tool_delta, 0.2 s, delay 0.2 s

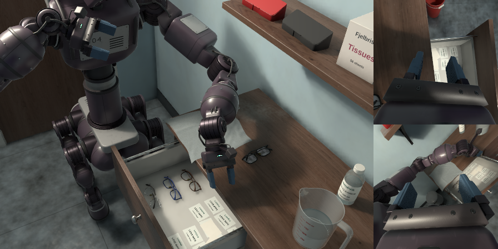R -234 571 1008, 92 38 2, -9 27 -96, 94. L 119 918 752, 18 73 -66, -97 2 -24, 52. Camera 1826, 1 67 74, 100 -1 0

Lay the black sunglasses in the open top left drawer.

R500500500 L487466475478497525505
